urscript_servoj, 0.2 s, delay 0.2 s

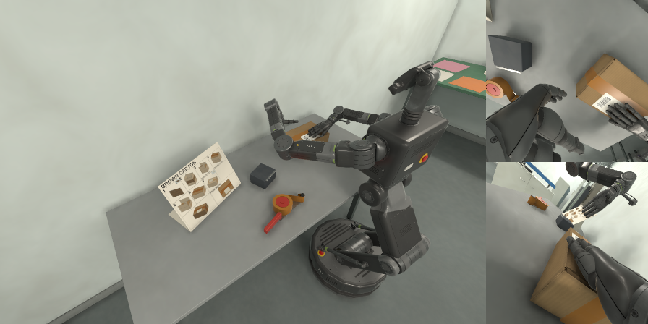R joints 49 25 -46 53 107 -75 -88, 525 -109 851, 0 38 -92, -2 92 38, 31, tips 55 104 74, 27 145 95, 4 155 100, -18 146 96, -41 125 83. L joints 74 32 -59 64 96 -105 109, 517 151 1036, -32 -84 -44, 1 -47 88, 96, tips 15 12 123, 21 -105 124, 4 -106 125, -13 -106 122, -28 -104 102. Torso joints 348. Base. Camera -394 950 1876, 67 -32 -67, -50 -86 -8
servoj([0.8537, 0.4288, -0.7943, 0.9253, 1.8633, -1.3005, -1.5401]) # right
rq_move(172) # right
set_thumb([0.055, 0.104, 0.074]) # right
set_index([0.027, 0.145, 0.095]) # right
set_middle([0.004, 0.155, 0.100]) # right
set_ring([-0.018, 0.146, 0.096]) # right
set_little([-0.041, 0.125, 0.083]) # right
servoj([1.2926, 0.5600, -1.0309, 1.1252, 1.6786, -1.8398, 1.8990]) # left
rq_move(0) # left
set_thumb([0.015, 0.012, 0.123]) # left
set_index([0.021, -0.105, 0.124]) # left
set_middle([0.004, -0.106, 0.125]) # left
set_ring([-0.013, -0.106, 0.122]) # left
set_little([-0.028, -0.104, 0.102]) # left
set_torso([0.348])
set_base([0.000, 0.000, 0.0000])

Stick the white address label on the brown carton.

servoj([0.8759, 0.4564, -0.8392, 0.9713, 1.8786, -1.2841, -1.4930]) # right
rq_move(185) # right
set_index([0.027, 0.141, 0.099]) # right
set_middle([0.004, 0.150, 0.105]) # right
set_ring([-0.018, 0.142, 0.100]) # right
servoj([1.2917, 0.5606, -1.0309, 1.1266, 1.6785, -1.8391, 1.8994]) # left
set_index([0.021, -0.106, 0.125]) # left
set_base([0.000, 0.000, 0.0002])
